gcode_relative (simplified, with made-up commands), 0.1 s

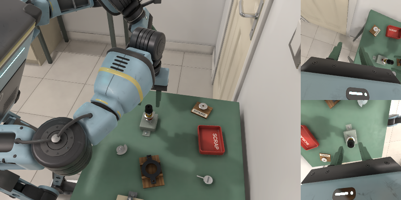R 533 60 110, 0 -1 -100, -100 3 0, 46. L 539 282 168, 57 4 -82, 6 -100 -1, 53. Base. Camera 609 -444 662, -10 68 -73, 99 13 -1

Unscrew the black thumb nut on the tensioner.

T1 G91 G1 X-0.1 Y-0.1 Z-7.3 A0.2 B0.0 C0.0 S42.2
